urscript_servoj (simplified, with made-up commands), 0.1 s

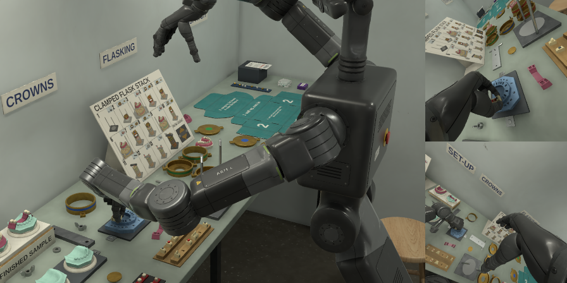R joints 128 4 -83 79 -91 98 -105, 431 73 511, 0 -1 -100, 100 0 0, 96, tips 15 -12 123, 21 106 124, 4 106 125, -13 107 122, -28 104 102. L joints 60 36 -64 62 98 -61 -65, 563 195 49, 6 -2 -100, -25 97 -3, 3, tips 15 -34 124, 16 -59 125, 7 -45 63, -10 -42 56, -22 -42 51. Torso joints 382. Base. Camera -288 1313 944, 40 -81 -43, -90 -44 0
right: servoj([2.2292, 0.0708, -1.4414, 1.3732, -1.5870, 1.7041, -1.8407])
right: rq_move(0)
right: set_thumb([0.015, -0.012, 0.123])
right: set_index([0.021, 0.106, 0.124])
right: set_middle([0.004, 0.106, 0.125])
right: set_ring([-0.013, 0.107, 0.122])
right: set_little([-0.028, 0.104, 0.102])
left: servoj([1.0392, 0.6196, -1.1197, 1.0853, 1.7146, -1.0709, -1.1290])
left: rq_move(247)
left: set_thumb([0.015, -0.034, 0.124])
left: set_index([0.016, -0.059, 0.125])
left: set_middle([0.007, -0.045, 0.063])
left: set_ring([-0.010, -0.042, 0.056])
left: set_little([-0.022, -0.042, 0.051])
set_torso([0.382])
set_base([0.000, 0.000, 0.0000])

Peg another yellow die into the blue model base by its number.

left: servoj([1.0466, 0.5901, -1.1163, 1.0204, 1.7346, -1.1049, -1.1442])
left: rq_move(255)
left: set_thumb([0.016, -0.044, 0.121])
left: set_index([0.017, -0.050, 0.122])
left: set_little([-0.021, -0.041, 0.051])
